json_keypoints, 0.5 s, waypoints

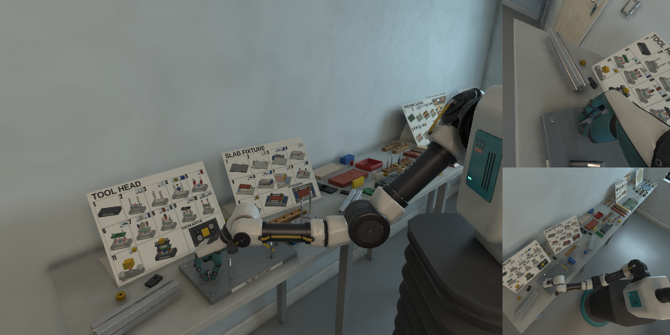R 647 -187 39, 6 -3 -100, 100 1 6, 6, tips 14 37 125, 24 57 125, 6 59 126, -10 43 56, -22 42 51. Base. Camera 394 572 664, 14 -93 -35, -99 -13 -4
{"arm": {"points": [639.4, -183.6, 158.4, 633.8, -187.3, 37.9, 659.5, -187.1, 39.4], "thumb": [14.4, 37.1, 125.1], "index": [23.9, 57.0, 125.2], "middle": [5.7, 58.6, 126.1], "ring": [-10.1, 42.5, 56.0], "little": [-21.9, 41.9, 51.0]}, "base": [0.0, 0.0, 0.000]}

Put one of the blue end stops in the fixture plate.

{"arm": {"points": [639.3, -183.5, 157.7, 622.6, -187.3, 36.6, 670.4, -186.9, 39.4], "thumb": [14.4, 24.7, 124.1], "index": [23.9, 67.9, 125.1], "middle": [5.7, 68.4, 124.8], "ring": [-10.0, 41.1, 62.4], "little": [-20.7, 39.5, 57.3]}, "base": [-0.1, -0.1, 0.000]}
